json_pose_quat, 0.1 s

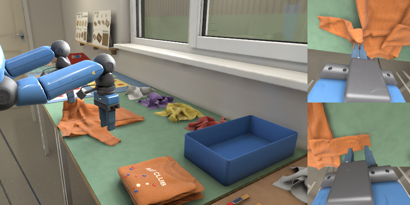R 445 -176 844, 0 0 -100, 17 -98 0, 35. L 391 111 875, 11 3 -99, -7 -100 -4, 4. Base. Camera 140 -965 1209, 51 80 -32, 84 -54 0
{"right": {"position": [0.445, -0.176, 0.844], "rotation": [0.000, -0.996, -0.088, 0.001], "gripper": 0.035}, "left": {"position": [0.391, 0.111, 0.875], "rotation": [0.016, -0.998, 0.034, -0.052], "gripper": 0.004}, "base": [0.000, 0.000, 0.000]}

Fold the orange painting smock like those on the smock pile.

{"right": {"position": [0.446, -0.182, 0.835], "rotation": [-0.001, -0.996, -0.087, 0.001]}, "left": {"position": [0.391, 0.095, 0.882], "rotation": [0.025, -0.997, 0.026, -0.065], "gripper": 0.002}}
